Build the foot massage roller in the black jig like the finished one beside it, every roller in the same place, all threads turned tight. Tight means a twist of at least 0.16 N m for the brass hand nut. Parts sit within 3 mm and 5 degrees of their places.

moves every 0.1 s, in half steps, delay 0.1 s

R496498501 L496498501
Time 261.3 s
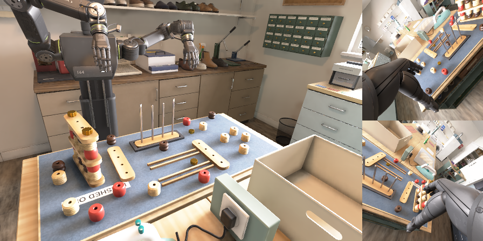C527 R430548458500600500534500406080t513490603i518589604m503590605r489590602l476588586e346489481 L513557530500600500466500594081t513510603i518411604m503410605r489410602l476412586e477524620

R489500492
R479502476
R461506451
R443510424 L497498500
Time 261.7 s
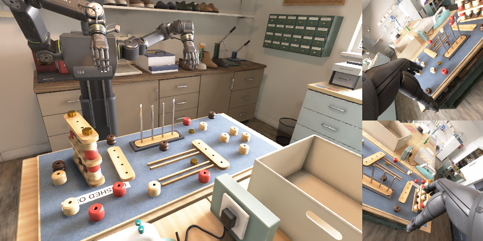C527 R428548456500600500534500406080t513490603i518589604m503590605r489590602l476588586e345490480 L513557531500600500466500594081t513510603i518411604m503410605r489410602l476412586e477524620

R426512402e436524465
R414516388e429528464
R409516379e426534464
R406518376e429540464
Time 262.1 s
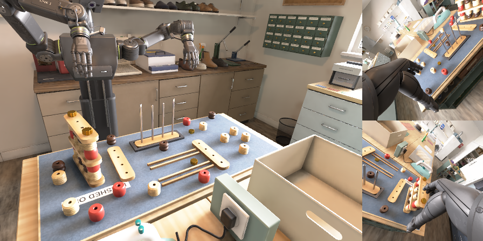C527 R417550439500600501535501406080t513490603i518589604m503590605r489590602l476588586e335493474 L513557530500600500466500594081t513510603i518411604m503410605r489410602l476412586e477524620

R406516373e435542467
R406518373e442544468
R411516379e452544472
R416516389e460544475
